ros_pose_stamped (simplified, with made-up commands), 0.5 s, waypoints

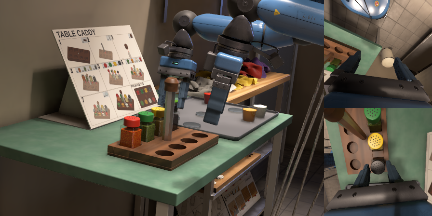R 466 -111 99, 2 28 -96, 100 -8 0, 47. L 267 238 175, 17 3 -98, -12 99 0, 94. Base. Camera 46 1284 422, 30 -93 -23, -94 -32 8
right_pose: {position: {x: 0.4659, y: -0.1107, z: 0.0988}, orientation: {x: -0.727, y: -0.671, z: -0.104, w: 0.098}}
right_gripper: {position: 0.0469}
left_pose: {position: {x: 0.2673, y: 0.2379, z: 0.1745}, orientation: {x: -0.061, y: 0.994, z: 0.007, w: 0.087}}
left_gripper: {position: 0.0940}
base: {forward: 0.0000, left: 0.0000, turn_left: 0.000}

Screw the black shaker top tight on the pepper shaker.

right_pose: {position: {x: 0.4680, y: -0.1090, z: 0.0984}, orientation: {x: -0.283, y: -0.948, z: -0.040, w: 0.138}}
left_pose: {position: {x: 0.2671, y: 0.2382, z: 0.1744}, orientation: {x: -0.061, y: 0.994, z: 0.007, w: 0.087}}
base: {forward: 0.0001, left: 0.0002, turn_left: 0.000}
